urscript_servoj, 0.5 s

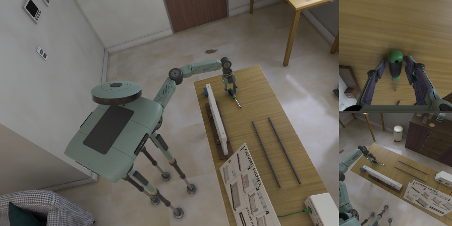R joints -4 99 101 62 60 82 -98, 763 -336 825, -21 -21 -96, 70 -71 0, 51. Torso joints 616. Base. Camera -255 -758 2170, 40 47 -79, 47 -84 -26
servoj([-0.0782, 1.7261, 1.7561, 1.0788, 1.0501, 1.4326, -1.7185])
rq_move(147)
set_torso([0.616])
set_base([0.000, 0.000, 0.0000])

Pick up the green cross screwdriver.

rq_move(248)
set_base([0.000, 0.000, 0.0002])
